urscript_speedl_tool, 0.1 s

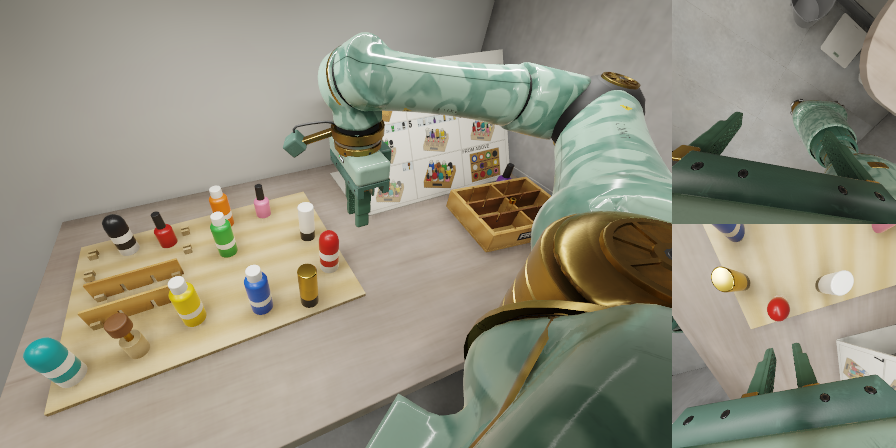R 35 327 391, 5 100 2, -34 0 94, 24. L -397 287 -173, -1 100 -1, 75 1 66, 110. Base. Head -52 42. Camera 1284, 0 67 74, 100 0 0

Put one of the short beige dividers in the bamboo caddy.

speedl(in_tool([0.245, 0.014, -0.017, 0.00, 0.03, -0.03]), a=5) # right
rq_move(200) # right
speedl(in_tool([0.000, 0.000, 0.000, 0.00, 0.00, 0.00]), a=5) # left
rq_move(0) # left
set_base([0.000, 0.000, 0.00])
set_head([0.00, 0.00])
